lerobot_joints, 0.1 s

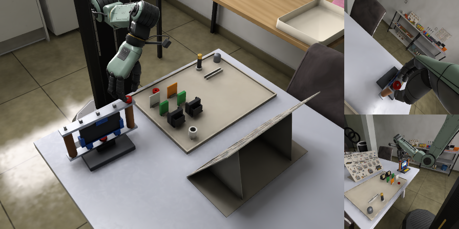R joints -31 10 107 -36 -103 62, 552 153 974, 0 0 -100, 73 -69 0, 37, tips 19 28 149, 31 84 150, 8 84 150, -13 48 79. Torso joints 760. Base. Camera 1455 265 1778, -70 3 -71, 4 100 1
{"j1.pos": -31.2, "j2.pos": 10.3, "j3.pos": 107.1, "j4.pos": -36.4, "j5.pos": -102.9, "j6.pos": 61.6, "grip.pos": 32, "thumb_x.pos": 18.6, "thumb_y.pos": 28.5, "thumb_z.pos": 148.6, "index_x.pos": 31.1, "index_y.pos": 84.2, "index_z.pos": 150.1, "middle_x.pos": 8.2, "middle_y.pos": 84.1, "middle_z.pos": 149.9, "ring_x.pos": -13.3, "ring_y.pos": 48.1, "ring_z.pos": 78.8, "t1.pos": 759.9, "forward.pos": 0.0, "left.pos": 0.0, "turn_left.pos": 0.0}

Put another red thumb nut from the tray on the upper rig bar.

{"j1.pos": -34.5, "j2.pos": 7.0, "j3.pos": 113.1, "j4.pos": -36.5, "j5.pos": -104.5, "j6.pos": 59.1, "grip.pos": 32, "thumb_x.pos": 18.9, "thumb_y.pos": 28.5, "thumb_z.pos": 148.6, "index_x.pos": 31.2, "index_y.pos": 84.0, "index_z.pos": 150.2, "middle_x.pos": 7.8, "middle_y.pos": 84.3, "middle_z.pos": 150.0, "ring_x.pos": -13.3, "ring_y.pos": 48.1, "ring_z.pos": 79.8, "t1.pos": 759.8, "forward.pos": 0.2, "left.pos": 0.0, "turn_left.pos": 0.0}
